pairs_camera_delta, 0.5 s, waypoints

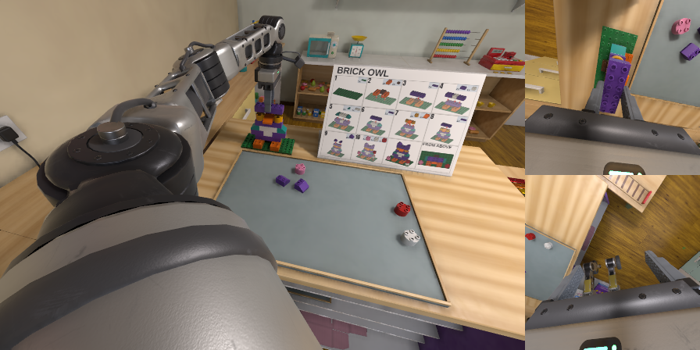R 505 117 45, 0 73 68, 50 59 -63, 110. L 22 -232 691, 0 73 68, -24 66 -71, 30. Base. Head 60 43. Camera 456, 0 -73 -68

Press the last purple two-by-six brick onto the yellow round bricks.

R: position x=+0 y=+0 z=+0 | L: position x=+0 y=+7 z=+10 rotation rx=+0.0 ry=+0.0 rz=-0.3 grip=-30 | base forward=+0 left=+0 turn_left=+0.0
